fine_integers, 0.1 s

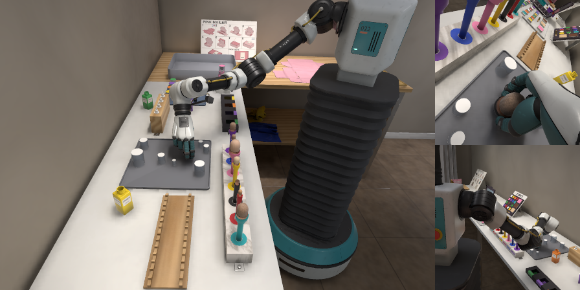R 523 -461 36, -1 1 -100, 80 61 0, 36, tips 15 21 124, 24 71 125, 6 72 125, -10 40 62, -21 39 55. Base. Camera 1169 5 620, -72 -39 -57, -49 87 3
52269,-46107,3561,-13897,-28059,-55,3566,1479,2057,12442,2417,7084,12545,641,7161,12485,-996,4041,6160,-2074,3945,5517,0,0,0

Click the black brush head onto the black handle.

53091,-45128,6116,-14245,-27847,-5,2072,1600,3735,12121,2288,6149,12350,629,6378,12280,-996,4091,5864,-2076,3939,5328,-11,-3,-1
